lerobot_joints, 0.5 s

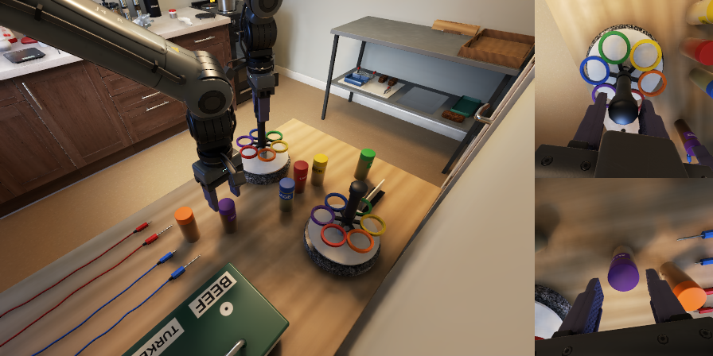R joints 85 34 -126 106 -53 -14 -22, 388 -195 128, 0 0 -100, 0 -100 0, 54. L joints 99 5 -128 124 -54 -12 -95, 270 47 207, 0 0 -100, 89 -46 0, 42. Torso joints 727. Base. Camera 738 -401 579, -50 50 -70, 71 70 -1
{"right_j1.pos": 84.5, "right_j2.pos": 34.3, "right_j3.pos": -125.6, "right_j4.pos": 105.7, "right_j5.pos": -53.4, "right_j6.pos": -14.2, "right_j7.pos": -21.8, "right_grip.pos": 58, "left_j1.pos": 98.6, "left_j2.pos": 4.8, "left_j3.pos": -127.8, "left_j4.pos": 124.2, "left_j5.pos": -53.8, "left_j6.pos": -12.0, "left_j7.pos": -95.0, "left_grip.pos": 45, "t1.pos": 727.4, "forward.pos": 0.0, "left.pos": 0.0, "turn_left.pos": 0.0}

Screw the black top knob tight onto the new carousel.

{"right_j1.pos": 84.5, "right_j2.pos": 34.3, "right_j3.pos": -125.6, "right_j4.pos": 105.7, "right_j5.pos": -53.4, "right_j6.pos": -14.2, "right_j7.pos": -21.8, "right_grip.pos": 58, "left_j1.pos": 93.8, "left_j2.pos": 8.1, "left_j3.pos": -123.2, "left_j4.pos": 123.9, "left_j5.pos": -60.0, "left_j6.pos": -14.5, "left_j7.pos": -38.4, "left_grip.pos": 45, "t1.pos": 727.9, "forward.pos": 0.0, "left.pos": 0.0, "turn_left.pos": 0.0}
